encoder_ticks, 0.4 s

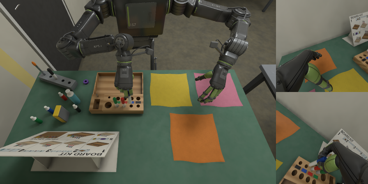R joints 82 28 -71 106 48 -98 72, 525 -75 210, 3 -1 -100, 100 -6 3, 9, tips 15 34 124, 23 55 125, 6 60 126, -10 43 56, -22 42 51. L joints 76 69 -69 102 -88 54 -147, 522 258 203, -5 -46 -89, -99 11 0, 96, tips 15 12 123, 21 -106 124, 4 -106 125, -13 -107 122, -28 -104 102. Torso joints 396. Base. Camera 858 -33 760, -51 0 -86, 4 100 -2
2977,2364,1246,3256,2597,937,2862,9,15,34,124,23,55,125,6,60,126,-10,43,56,-22,42,51,2912,2829,1260,3207,1042,2658,380,96,15,12,123,21,-106,124,4,-106,125,-13,-107,122,-28,-104,102,396,0,0,2048

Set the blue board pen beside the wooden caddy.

2925,2372,1219,3265,2543,974,2880,0,15,47,119,22,50,124,6,50,121,-11,43,55,-22,42,51,2912,2829,1260,3206,1044,2658,379,96,15,12,123,21,-106,124,4,-106,125,-13,-107,122,-28,-104,102,396,0,0,2048
